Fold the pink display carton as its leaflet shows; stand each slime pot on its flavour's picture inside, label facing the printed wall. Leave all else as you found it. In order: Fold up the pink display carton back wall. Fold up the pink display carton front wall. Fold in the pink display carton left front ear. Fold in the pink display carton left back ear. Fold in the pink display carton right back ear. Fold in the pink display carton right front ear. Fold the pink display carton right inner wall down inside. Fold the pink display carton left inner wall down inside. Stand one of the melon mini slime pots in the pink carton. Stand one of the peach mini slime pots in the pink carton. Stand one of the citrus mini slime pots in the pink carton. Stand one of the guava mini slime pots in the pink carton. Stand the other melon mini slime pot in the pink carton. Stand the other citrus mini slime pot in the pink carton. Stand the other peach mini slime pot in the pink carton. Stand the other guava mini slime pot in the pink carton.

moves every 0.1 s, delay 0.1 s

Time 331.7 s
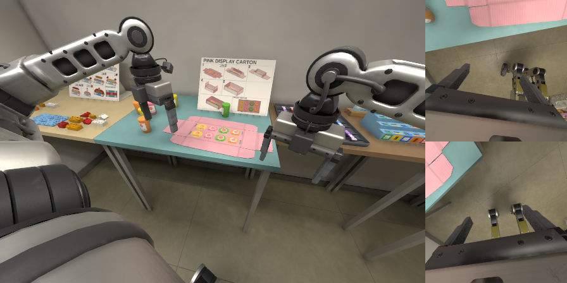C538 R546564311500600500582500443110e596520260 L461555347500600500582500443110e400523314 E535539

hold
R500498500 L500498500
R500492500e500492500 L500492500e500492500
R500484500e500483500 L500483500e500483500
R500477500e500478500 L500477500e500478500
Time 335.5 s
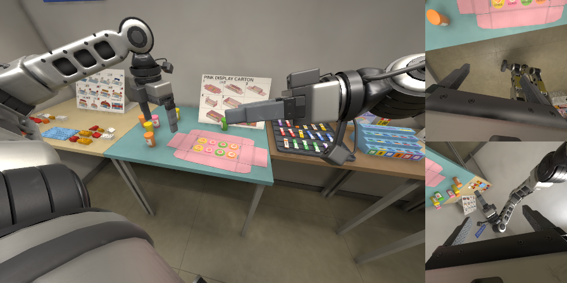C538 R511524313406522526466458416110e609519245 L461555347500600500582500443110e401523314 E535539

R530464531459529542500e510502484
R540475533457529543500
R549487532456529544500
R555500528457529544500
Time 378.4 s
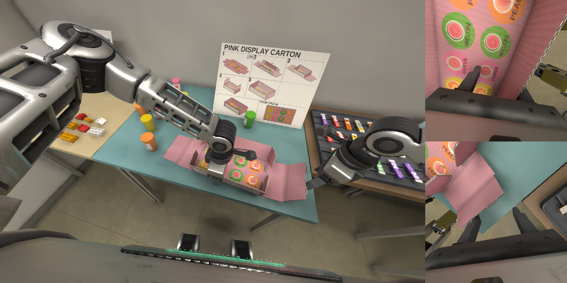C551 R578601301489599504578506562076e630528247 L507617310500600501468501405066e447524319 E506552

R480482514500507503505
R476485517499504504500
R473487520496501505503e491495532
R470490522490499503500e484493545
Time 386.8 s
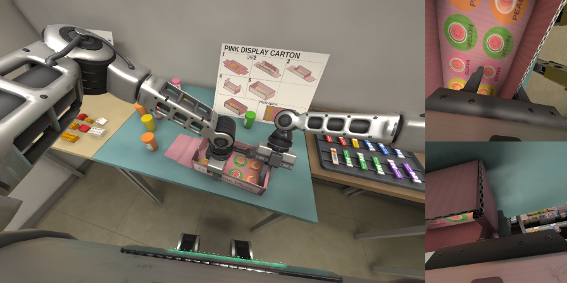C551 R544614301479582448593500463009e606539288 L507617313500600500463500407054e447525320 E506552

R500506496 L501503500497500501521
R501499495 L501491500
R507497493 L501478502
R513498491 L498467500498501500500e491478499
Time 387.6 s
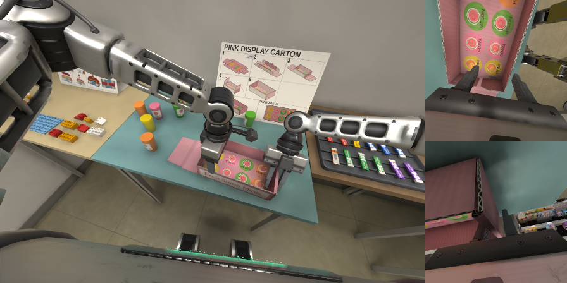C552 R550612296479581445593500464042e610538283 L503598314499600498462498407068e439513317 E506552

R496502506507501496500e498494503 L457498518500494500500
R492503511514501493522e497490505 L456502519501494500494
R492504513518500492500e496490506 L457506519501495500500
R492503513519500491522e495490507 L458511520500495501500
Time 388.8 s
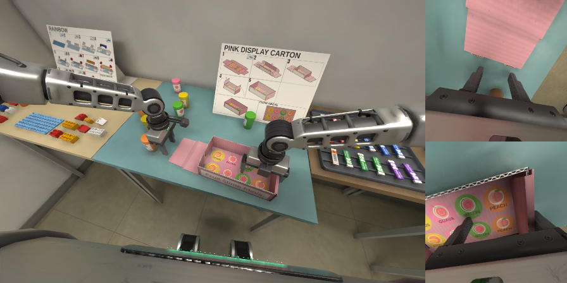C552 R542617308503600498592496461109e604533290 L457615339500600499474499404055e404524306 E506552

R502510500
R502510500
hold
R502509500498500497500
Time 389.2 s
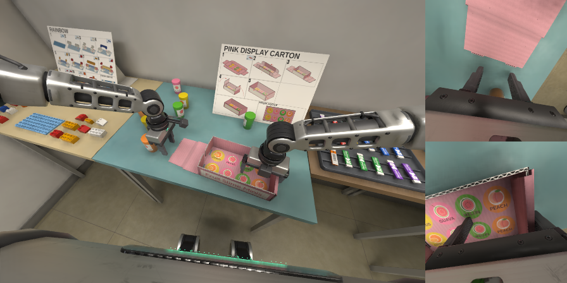C551 R542618308501600499592499461109e605533290 L456616339500600499474499404055e404524306 E506552

hold
hold
L501501502
hold
hold
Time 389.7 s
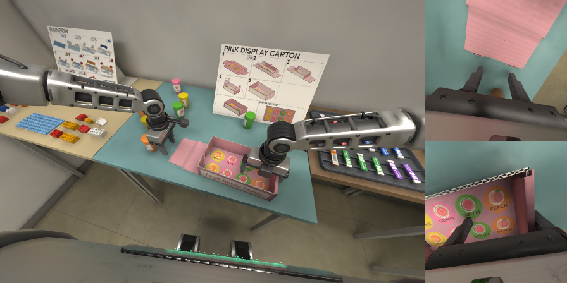C551 R542618308501600499592499461109e605533290 L457616339500600499474499404055e404524306 E506552

L500501501
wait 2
L498500495500498500500
L495501490500497500500
L497507492
L501512497
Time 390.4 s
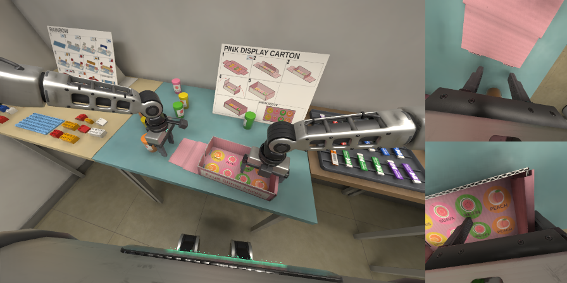C551 R542618308501600499592499461109e605533290 L456616337499600500476499403055e403524305 E506552

L505510499
L507504499
L510503497
L510503497
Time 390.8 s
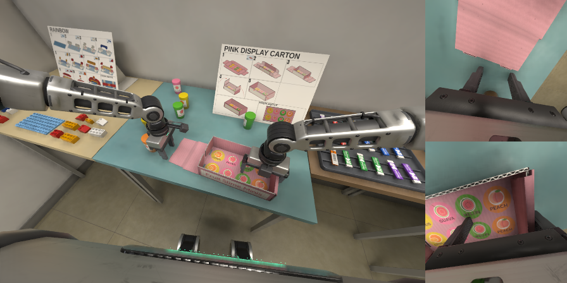C551 R542618308501600499592499461109e605533290 L457618336499600500477500403055e404526306 E506552

R502509499 L509501498495501500500
L507499498490501501500
L506498498486501502500
L505497498484502502500
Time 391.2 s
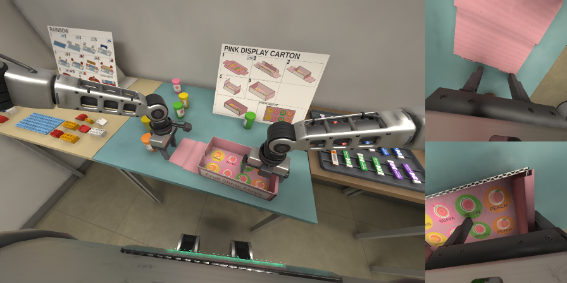C551 R543618308501600499592499461109e605533290 L459617335497600491477491403055e408526309 E506552

L507499498489508501500e517501510
L509501498495515500500
R502509499 L506502500498518499500
L501501502499518498503
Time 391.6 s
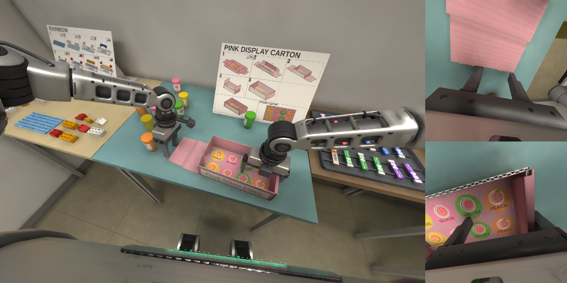C551 R542617308501600499592499461109e605533289 L460615335492598480467479408055e413525311 E506552

L502496501502518494503
L503490501504516489500
L506484499505515487500
L508482498505515486500
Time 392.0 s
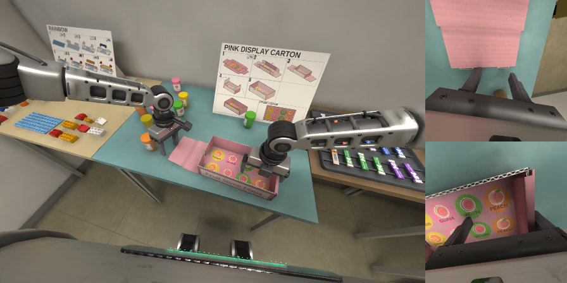C552 R542617308501600499592499461109e605533289 L459612336496599487443487419058e407524307 E506552

L511481497505516487500
L514480497506516490503
L517478497504518493500e497490497
L518478497502519497500
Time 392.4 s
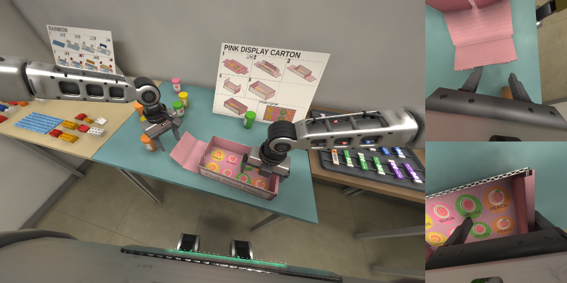C552 R542617308501600499592499461109e605533289 L462605335509599495427503431058e401522303 E506552

R502509499 L521480497501519499500
L524482496501519499500
L527483496502519498500
L531485495502519498509
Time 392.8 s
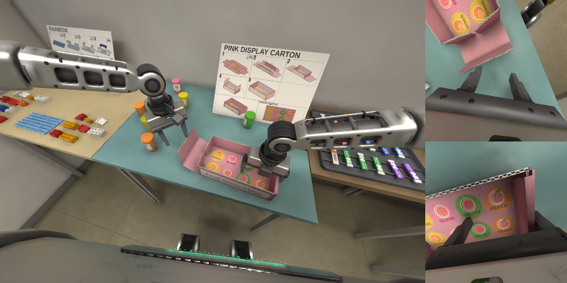C552 R542617308501600499592499461109e605533289 L471596334511599495411507454061e404518305 E506552

L532489493505518498500e519492510
L532494492509517496512
L527506494509517490500
L521518497507517485500
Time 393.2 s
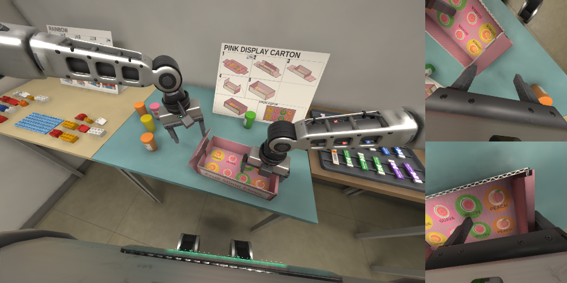C551 R542617308501600499592499461109e605533290 L486590330516599502402516485082e411516309 E506552

L514528501506516482500
L509532504505515483500
L503522504503509490500
L500509502501502497503
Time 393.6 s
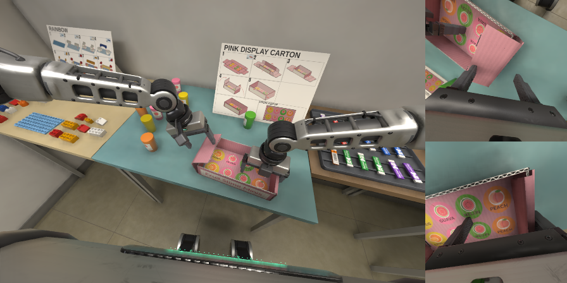C551 R542617308501600499592499461109e605533289 L492600330538592504408538508082e406525307 E506552

hold
hold
hold
hold
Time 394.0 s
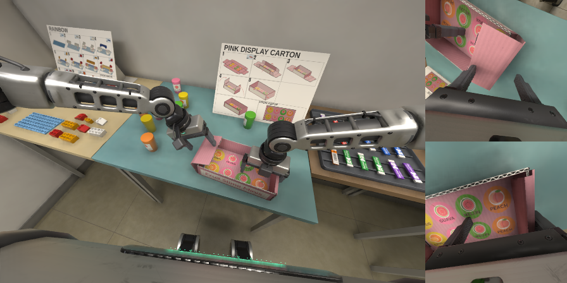C551 R542617308501600499592499461109e605533290 L492602331541591504409541510085e405527307 E506552

hold
L509500502501505500477
L518499501503509500466
L519499500504508501500e517496510
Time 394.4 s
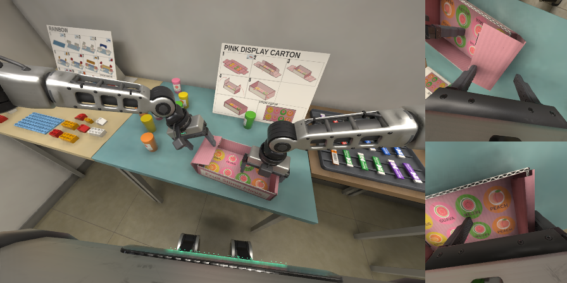C551 R542617308501600499592499461109e605533290 L494601331541591504410541513067e407527308 E506552

L514500501505506502500
L510502502506504504500
L506504502506503505500
L504508502507502506500
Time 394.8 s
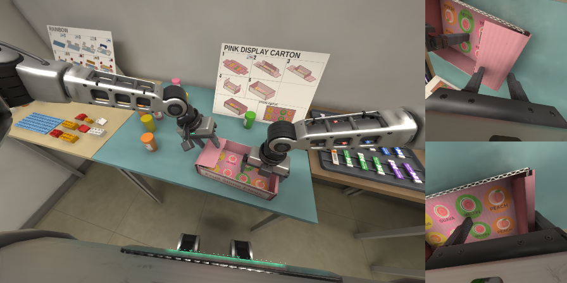C551 R542617308501600499592499461109e605533290 L500601331538592506410536525051e413526311 E506552

L502512503509500507492
L500516504511501508500
L500517504513502508490
L498517504514502508500
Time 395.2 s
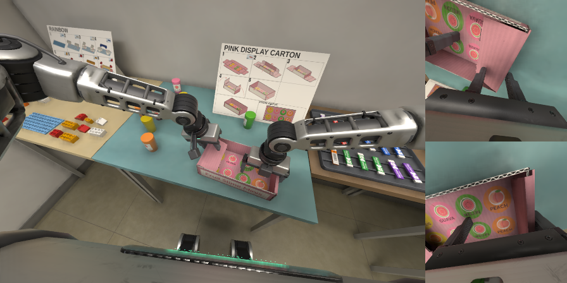C551 R542617308501600499592499461109e605533290 L500606332527594521407519532035e421525315 E506552

L499516503513503506497
L499511505513502503500
L500506507514500501500
L499503507515499500500
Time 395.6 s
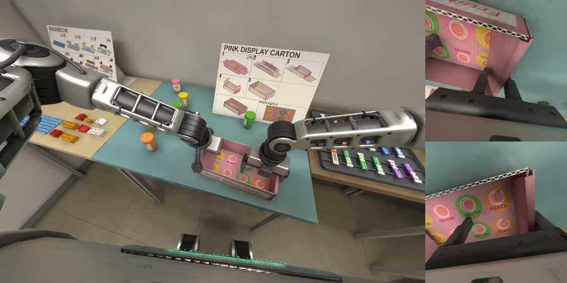C551 R542617308501600499592499461109e605533290 L500610333522590538408506538032e424528316 E506552

L499501507514499499476
L496500507508500499500
L494500506503500500500
L495500505
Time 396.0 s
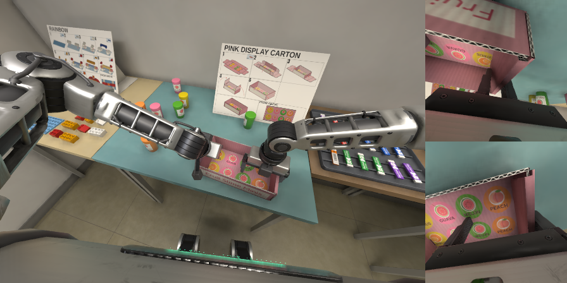C551 R542617309501600500592499461109e605533290 L500610335523582553407502538018e424532315 E506552

hold
hold
hold
L500506502
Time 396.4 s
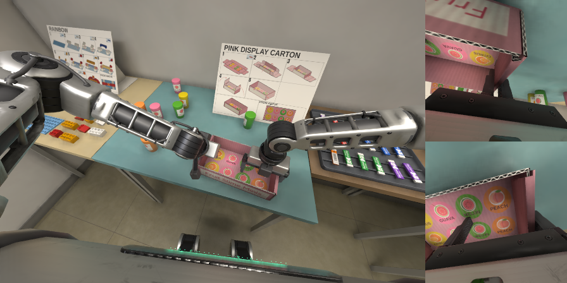C551 R542617309501600500592499461109e605533290 L498610336522581554407500537009e423532315 E506552

L500512502
L499519502
L499524502
L499523502
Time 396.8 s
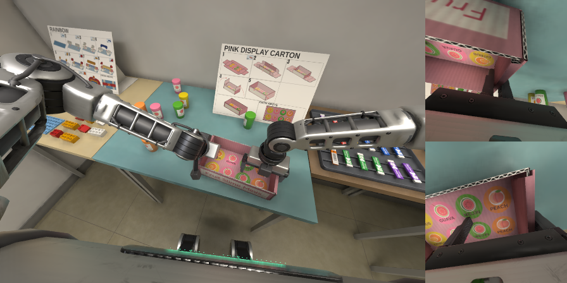C551 R542617309501600500592499461109e605533290 L499612336522580555407500538010e424534315 E506552

L499520501
hold
hold
L499517502
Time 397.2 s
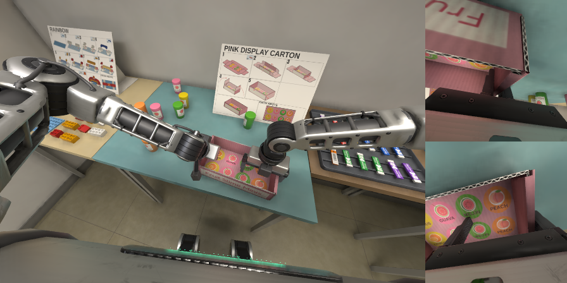C551 R542617309501600500592499461110e605533290 L499613336522581554407500538010e424534316 E506552

hold
R502507498 L500515502500499499514
R502497497 L502508502500500499500
R503485496497499497496 L505498502500501500521
R505470497 L507485503498500501500e506485503
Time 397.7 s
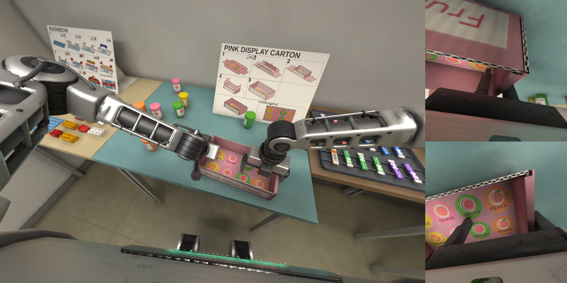C552 R543615307502600498592497461110e605531289 L499613335522583551408500538035e425533315 E506552

R509462496499499500490 L505476500492499503509
R514462494500499501500 L501475495485500507500
R517466493501500502495 L498477492480500509509
R515473494 L496476491477500509500
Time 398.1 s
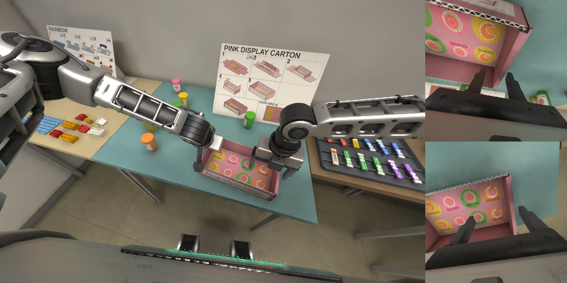C552 R547600305501600498593498462090e613523282 L500604334515592537408499538054e428520316 E506552

R512481495500500501500 L496476490477500509507
R506491498e507493491 L496479490479500508500
R502498499 L496483491483500507500
L498490494490500504500
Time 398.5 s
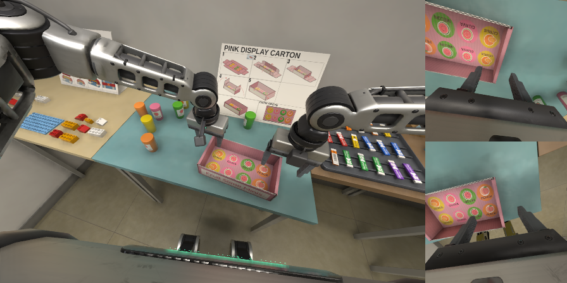C552 R552592304500600499592500462090e616520277 L498594330502600506408500538060e430515316 E506552

L499497498496500501500
hold
L500501500
hold
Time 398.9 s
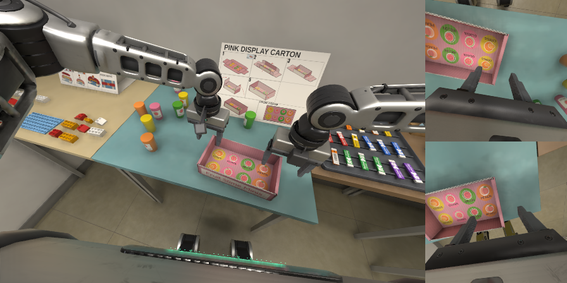C552 R551592304500600499592500462090e616520277 L498592329500600499408500539060e431515316 E506552

hold
hold
L500500499
R501500500
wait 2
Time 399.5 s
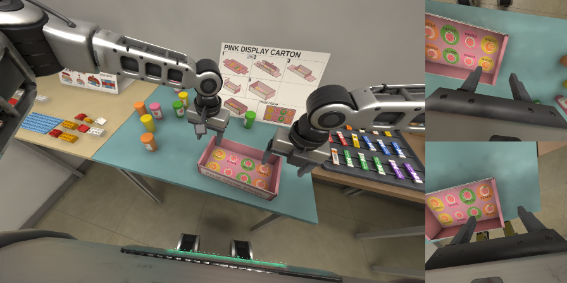C552 R552592304500600499593500462090e616520277 L498592329500600499408500538060e431515316 E506552

hold
R498500512500500500497 L487501502500496500500
R496501526 L472501505500491500504
R493501538 L459501508500485500500e466496489
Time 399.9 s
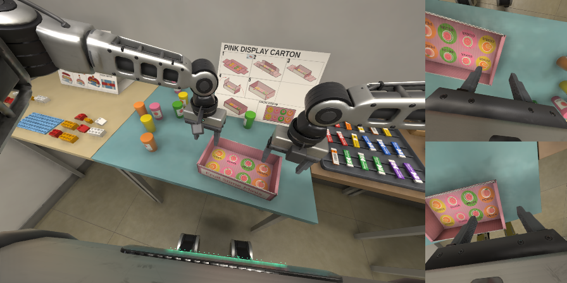C552 R551592309500600499593500462087e614520280 L492592330500600499405500532060e425515315 E506552

R492500546500500500495 L451501508500480501506e462495485
R492500549 L448501509500478500500e459498481
R493500550501500500497 L447501509500478500500
R493500551 L447500509500478501500
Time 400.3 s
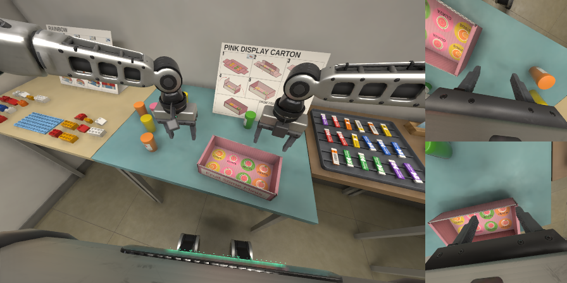C552 R548592328500600498593499462079e607520287 L473592334500600500400500505066e412513309 E506552

R493501550501501500497e470501522 L448500509500478501505
R492501550 L449501509500478500500e469503475
R492499551501500500497 L451501509500479500500e475500477
R493500549 L461501507500483501500e482500482
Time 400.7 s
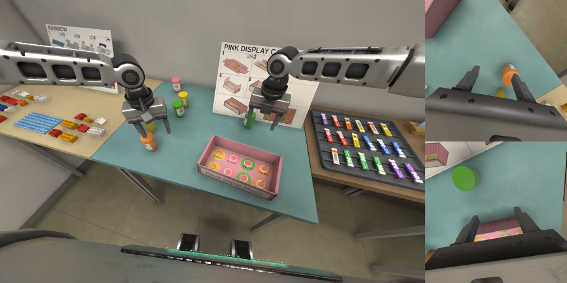C552 R544592350500600499592500461073e594521297 L450592337501600500404500471071e396515298 E506552

R494501547 L473501505500489501500
R495501538 L486500503500495500500
R496501525 L495500501500498500500
R498500513
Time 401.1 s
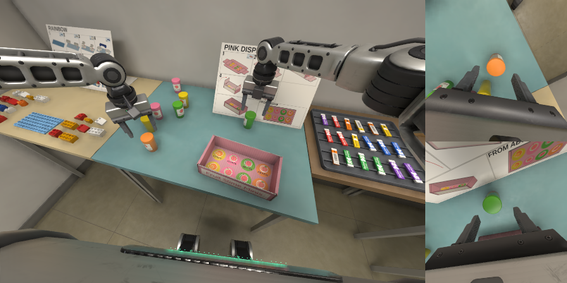C552 R542592369500600499592500461073e573526305 L439593339500600500410500457071e390516292 E506552

hold
hold
hold
hold
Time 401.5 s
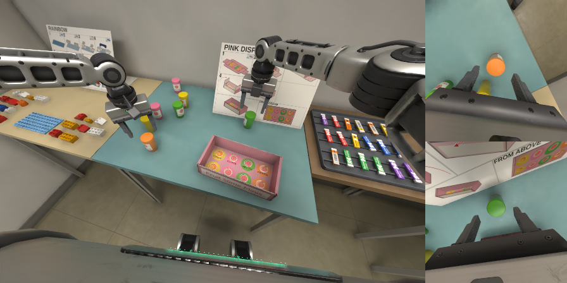C552 R541592370500600499592500461073e571527306 L439593339500600500410500457071e390516292 E506552

hold
L500500501
hold
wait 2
R500506500501500500496
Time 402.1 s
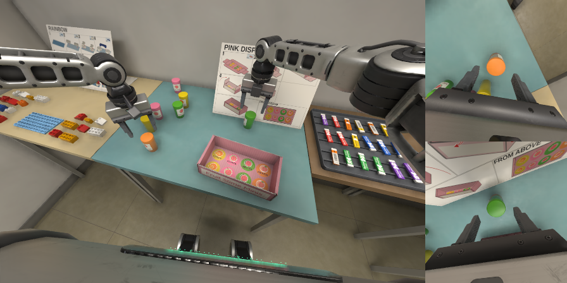C552 R541592370500600499592500461073e571527306 L439593340500600500410500457071e390516292 E506552

R500512500501500500492
R501516500
R500517501
R500515501
